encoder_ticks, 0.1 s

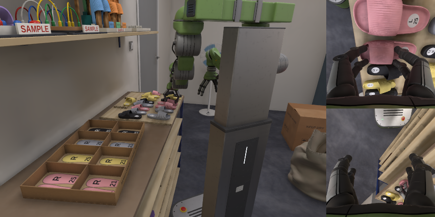R joints -9 -55 92 82 105 165 23, 356 -157 163, 0 0 -100, 0 100 0, 126, tips 18 -74 147, 18 74 147, -18 74 147, -18 -74 147. L joints -22 33 13 55 131 123 35, 601 16 48, 6 9 -99, 55 83 10, 60, tips 18 38 146, 18 -38 147, -18 -38 146, -18 38 146. Torso joints 755. Base. Camera -798 708 575, 85 -38 -36, -40 -91 1
1950,1419,3094,2977,3240,3926,2313,126,18,-74,147,18,74,147,-18,74,147,-18,-74,147,1799,2424,2193,2672,3543,3448,2444,60,18,38,146,18,-38,147,-18,-38,146,-18,38,146,755,0,0,2048

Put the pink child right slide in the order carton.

1950,1419,3094,2977,3240,3926,2313,126,18,-74,147,18,74,147,-18,74,147,-18,-74,147,1799,2425,2192,2671,3545,3445,2445,55,18,33,146,18,-33,147,-18,-33,146,-18,33,146,755,0,0,2048
